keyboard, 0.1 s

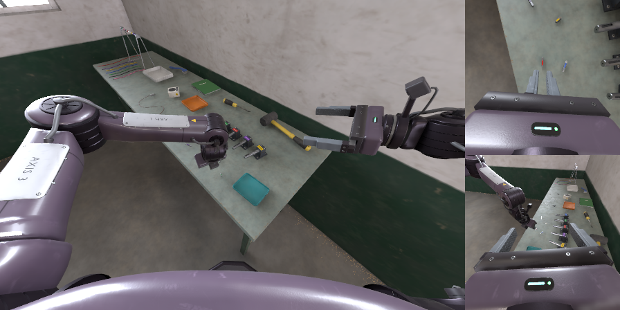R 207 247 307, -81 29 50, 50 -9 86, 110. L -104 537 414, -21 88 43, 90 0 44, 15. Camera 1456, 0 76 65, 100 0 0

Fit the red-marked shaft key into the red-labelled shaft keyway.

L> d1 f2 w1
